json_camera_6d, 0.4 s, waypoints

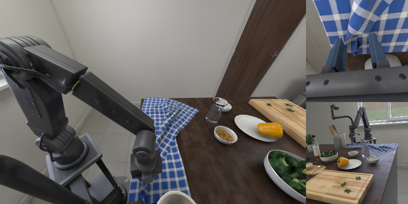R -22 262 377, 0 81 59, 99 -9 12, 40. Camera 492, 0 -81 -59
{"arm": {"position": [-0.022, 0.262, 0.377], "rotation": [-0.150, -0.581, 0.800, 0.989, -0.088, 0.122], "gripper": 0.040}}

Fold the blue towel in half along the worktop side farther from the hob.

{"arm": {"position": [-0.022, 0.208, 0.359], "rotation": [-0.150, -0.580, 0.800, 0.989, -0.089, 0.121], "gripper": 0.044}}
